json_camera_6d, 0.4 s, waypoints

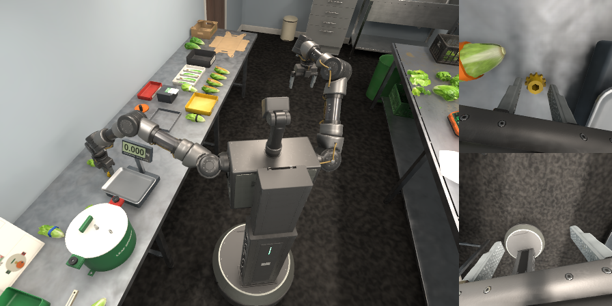R 403 -379 1442, -2 68 73, 99 -7 9, 110. L -666 105 1420, -2 69 73, 86 38 -33, 43. Base. Camera 1146, 2 -68 -73
{"right": {"position": [0.403, -0.379, 1.442], "rotation": [-0.107, -0.726, 0.679, 0.994, -0.065, 0.087], "gripper": 0.110}, "left": {"position": [-0.666, 0.105, 1.420], "rotation": [0.503, -0.620, 0.602, 0.864, 0.376, -0.335], "gripper": 0.043}, "base": [0.000, 0.000, 0.000]}

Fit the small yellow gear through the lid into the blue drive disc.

{"right": {"position": [0.403, -0.379, 1.441], "rotation": [-0.107, -0.726, 0.679, 0.994, -0.065, 0.087], "gripper": 0.110}, "left": {"position": [-0.666, 0.109, 1.424], "rotation": [0.503, -0.625, 0.597, 0.864, 0.381, -0.328], "gripper": 0.003}, "base": [0.000, 0.000, 0.000]}
